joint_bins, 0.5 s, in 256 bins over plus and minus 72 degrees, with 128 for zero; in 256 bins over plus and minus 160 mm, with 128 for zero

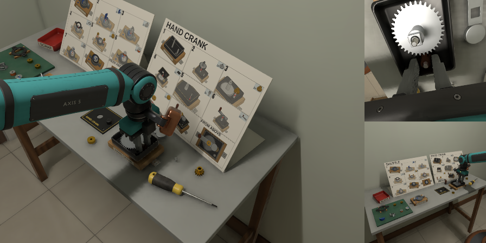R joints -17 -5 117 0 68 87, 562 148 850, 0 0 -100, 94 34 0, 23. Base. Camera 346 -488 1602, 34 62 -71, 88 -48 0

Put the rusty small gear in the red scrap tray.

128 128 126 128 130 128 0 128 128 128
